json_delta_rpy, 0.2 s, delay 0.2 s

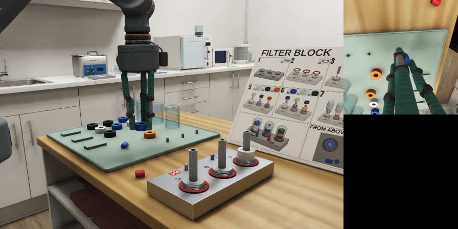R 453 -91 82, 0 0 -100, -76 -64 0, 33. Base. Camera 40 -687 267, 64 74 -22, 75 -66 -2

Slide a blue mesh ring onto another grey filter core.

{"arm": {"position": {"x": -0.2, "y": -46.8, "z": 11.8}, "grip": 0.23}}
